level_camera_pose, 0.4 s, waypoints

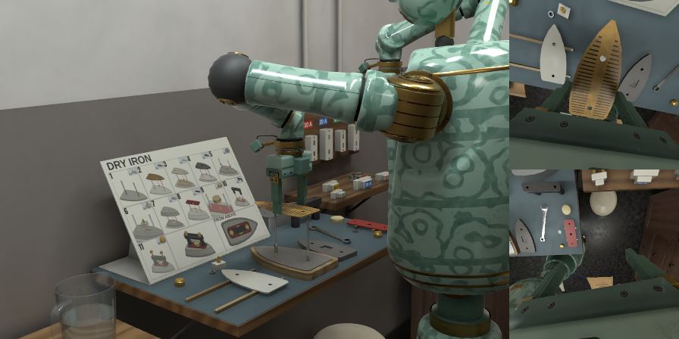R 377 219 1745, 0 100 0, 50 0 87, 110. L 71 373 1369, -1 100 -1, 66 2 75, 80. Base. Camera 525, -1 21 98, 100 3 0
R594555686500600500550500587110 L518593592499600499566502575080 B500500500

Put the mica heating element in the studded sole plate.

L521595595499600499566501575075
